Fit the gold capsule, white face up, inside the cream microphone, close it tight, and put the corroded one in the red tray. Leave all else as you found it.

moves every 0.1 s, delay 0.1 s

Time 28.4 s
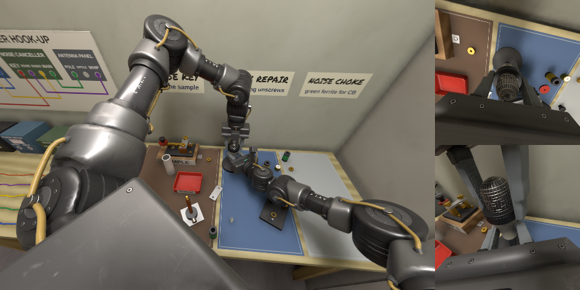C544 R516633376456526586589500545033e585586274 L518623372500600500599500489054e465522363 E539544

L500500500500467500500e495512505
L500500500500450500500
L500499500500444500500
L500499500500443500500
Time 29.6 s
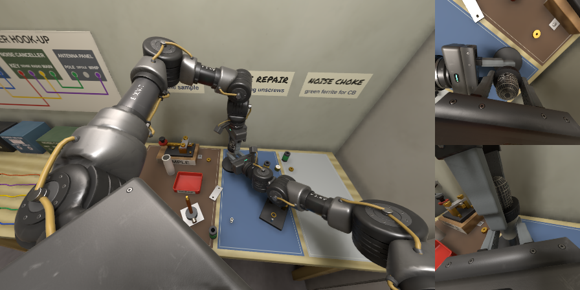C544 R516633376456526586589500546033e585586274 L518623372500600500458500591054e461532366 E539544

L500498501500442500500e499500500
L500498500500443500500
L500498500501443500500e499495499
L500498501501443500500e500495499
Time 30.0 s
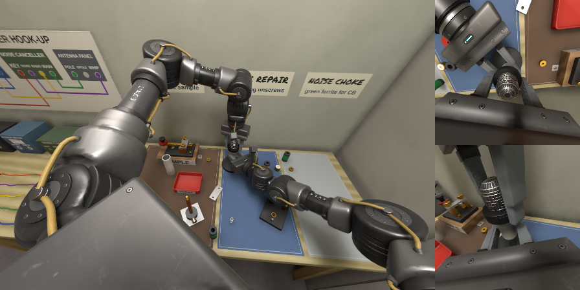C544 R516633376456526586589500545033e585586274 L518623372500600500405500531054e461533367 E539544

L500498501500443500500
L500498501500443500500e500496499
L500498501500443500500
L500498500501443500500
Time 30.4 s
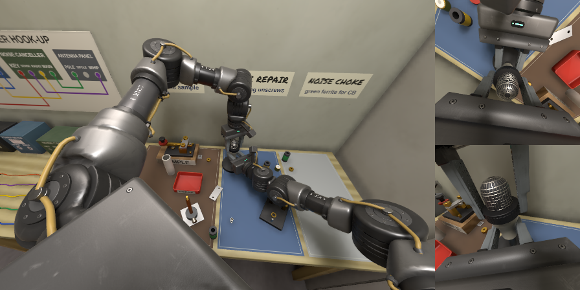C544 R516633376456526586589500546033e585586274 L518623372500600500408500462054e461533366 E539544

L500498501501443500500e501496499
L499498501500443500500
L499497500500444500500e500500500
L499497500500443500500e500500500
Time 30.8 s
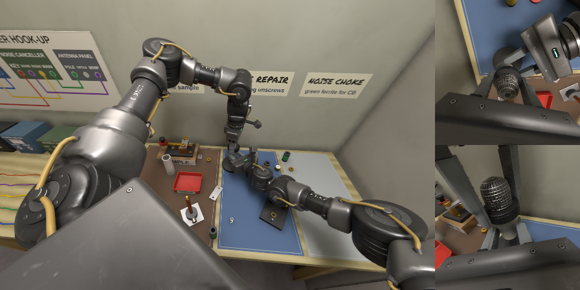C544 R516633376456526586589500546033e585586274 L518623372500600500464500407054e461532366 E539544

L499497500500443500500e500495499
L499497500500444500500
L500497500500444501500e501501500
L500497500500442501500e500500500
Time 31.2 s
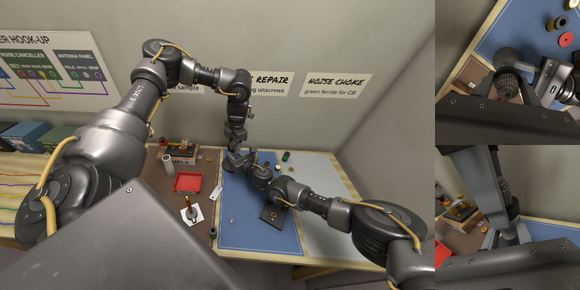C544 R516633376456526586589500545033e585586274 L518623372500600500551500414054e461533366 E539544

L499497500500443500500e500495499
L499497500500455500500
L500497500500477500500
L500497500500493500500
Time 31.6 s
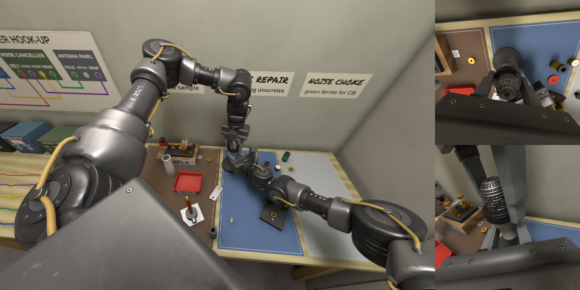C544 R516633376456526586589500545033e585586274 L518623372500600500594500467054e461533366 E539544

hold
hold
L500498500
L500500500500501500510
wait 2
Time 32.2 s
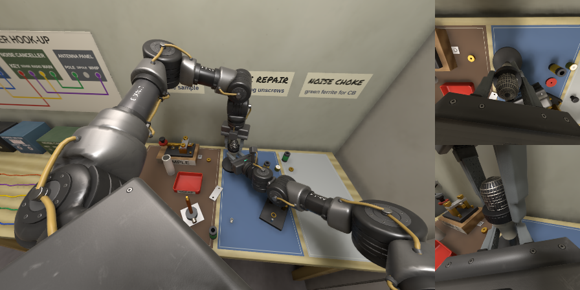C544 R516633376456526586589500546033e585586274 L518623372500600500595500469054e461533367 E539544

hold
L500500499500504500500
L500500499500523500500
L500500499500544500500e503493498
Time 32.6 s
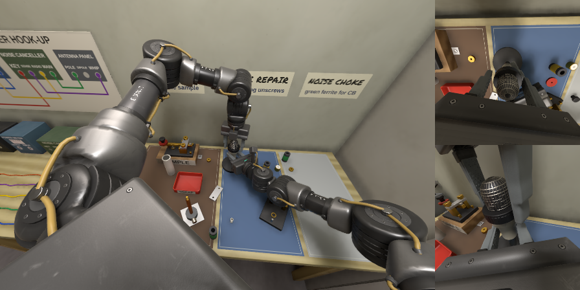C544 R516633376456526586589500546033e585586274 L518623373500600500594500467064e461533367 E539544

L500500500500556500500
L500499500501558500500
L500500500500558500500e504491497
L500500500500558500500
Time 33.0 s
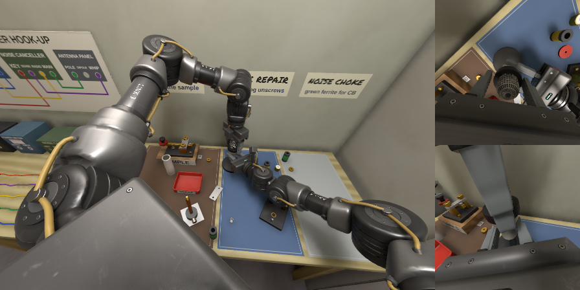C544 R516633376456526586589500546033e585586274 L518623372500600500550500413064e461531366 E539544

L501499499500558500500
L500499499501559500500e502497499
L500500500501559500500
L500500500500558500500
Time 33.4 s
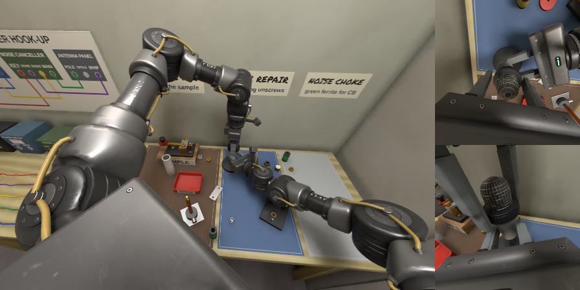C544 R516633376456526586589500546033e585586274 L518623372500600500470500405064e462527365 E539544

L500500500500558500500e499503501
L500500500500558500500
L500500500500558500500
L500499500500558500500e500501500
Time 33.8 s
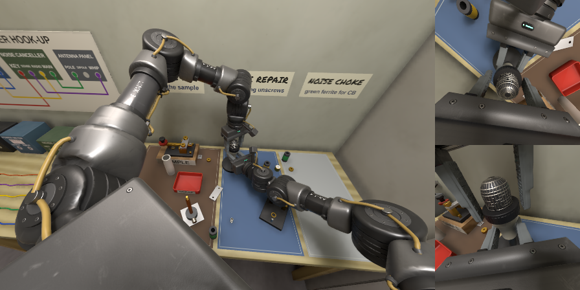C544 R516633376456526586589500545033e585586274 L518624372500600500410500457064e462528365 E539544

L500499499500558500500
L500500499500559500500e499503501
L500499500501558500500
L500500500501558500500
